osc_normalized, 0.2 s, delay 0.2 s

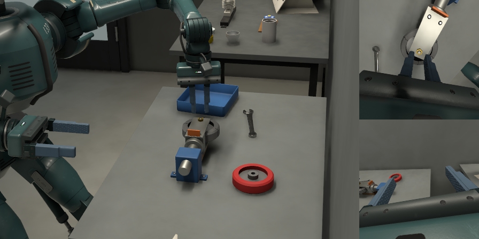R 438 -264 239, 92 38 -8, 39 -91 12, 110. L 495 185 116, 5 -7 -100, -90 -44 -2, 23. Base. Camera 1096 -1073 804, -41 79 -46, 89 45 -3

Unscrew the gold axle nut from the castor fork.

[0.000, 0.000, 0.000, 0.000, 0.000, 0.000, -1.00, 0.004, -0.003, -0.066, 0.011, 0.015, -0.019, 0.59, 0.000, 0.000, 0.000]
